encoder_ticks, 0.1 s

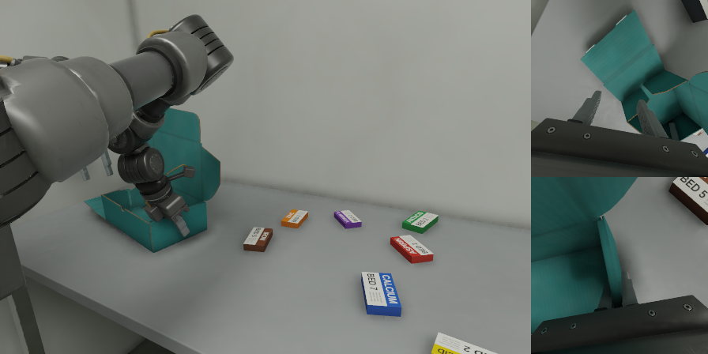R joints 106 0 -125 105 -61 -17 31, 547 -67 29, 43 -6 -90, -30 -95 -8, 9. L joints 109 34 -110 88 -71 20 -12, 586 253 134, 3 -17 -98, 37 -91 17, 62. Torso joints 635. Base. Camera -77 -608 403, 86 42 -29, 43 -90 -4
3256,2050,626,3242,1351,1859,2402,9,3289,2432,793,3054,1236,2280,1912,62,635,0,0,2048

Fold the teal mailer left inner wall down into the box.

3246,2056,615,3261,1362,1803,2419,0,3296,2452,740,2970,1246,2347,1999,95,634,0,0,2048
